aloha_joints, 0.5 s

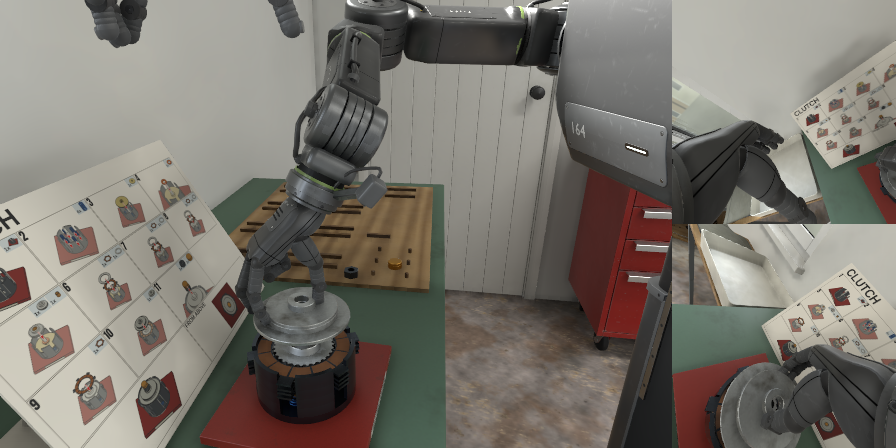R joints 96 6 -109 90 65 -62 81, 514 91 136, -13 -2 -99, 96 25 -13, 49, tips 13 9 105, 20 71 105, 5 71 105, -8 36 47, -18 36 42. L joints 145 48 -124 102 98 -67 49, 539 225 419, 0 0 -100, -100 0 0, 81, tips 13 10 103, 18 -89 104, 3 -90 105, -11 -90 102, -24 -88 86. Torso joints 792. Base. Camera 477 526 410, -4 -92 -38, -100 5 -3
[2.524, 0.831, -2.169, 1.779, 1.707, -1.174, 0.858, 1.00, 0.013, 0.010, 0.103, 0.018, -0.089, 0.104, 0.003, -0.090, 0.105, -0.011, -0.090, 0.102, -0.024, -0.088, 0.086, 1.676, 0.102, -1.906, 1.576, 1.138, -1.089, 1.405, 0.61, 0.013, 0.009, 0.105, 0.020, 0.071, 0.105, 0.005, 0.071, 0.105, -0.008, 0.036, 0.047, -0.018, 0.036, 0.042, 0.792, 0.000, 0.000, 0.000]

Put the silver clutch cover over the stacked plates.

[2.524, 0.832, -2.170, 1.780, 1.706, -1.173, 0.860, 1.00, 0.013, 0.010, 0.103, 0.018, -0.089, 0.104, 0.003, -0.090, 0.105, -0.011, -0.090, 0.102, -0.024, -0.088, 0.086, 1.611, 0.075, -1.959, 1.523, 1.086, -1.035, 1.426, 0.42, 0.015, 0.039, 0.098, 0.018, 0.055, 0.104, 0.005, 0.057, 0.102, -0.008, 0.036, 0.047, -0.018, 0.036, 0.042, 0.792, 0.000, 0.000, 0.000]
